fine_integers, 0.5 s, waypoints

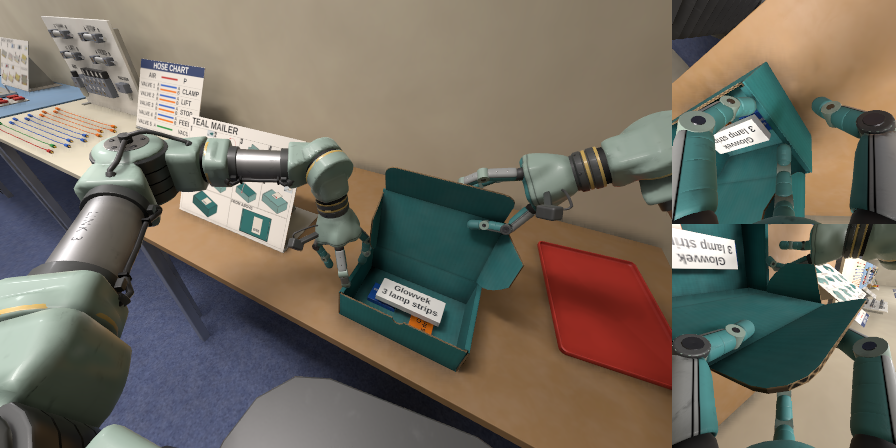R 573 -58 1057, 11 80 -59, 55 45 70, 67, tips 0 -43 147, 33 23 147, -36 21 147. L 480 147 892, -3 -19 -98, 15 97 -19, 66, tips 0 41 147, 35 -21 147, -36 -21 147. Base. Head 20 40. Camera 103 30 1349, 72 26 -65, 35 -94 0
57333,-5763,105716,-8338,-25315,-13210,6719,0,-4302,14701,3289,2303,14652,-3596,2096,14650,47990,14671,89192,-2449,-31025,2967,6624,0,4104,14669,3523,-2071,14657,-3584,-2083,14651,0,0,0,3525,7004

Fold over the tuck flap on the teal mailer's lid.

56092,-5757,105410,-6530,-29650,-13984,6555,0,-3924,14599,3883,1719,14631,-3567,2088,14648,48004,14717,88060,-2432,-31095,2696,6641,0,4124,14671,3557,-2020,14778,-3634,-1952,14723,5,7,0,3523,7005
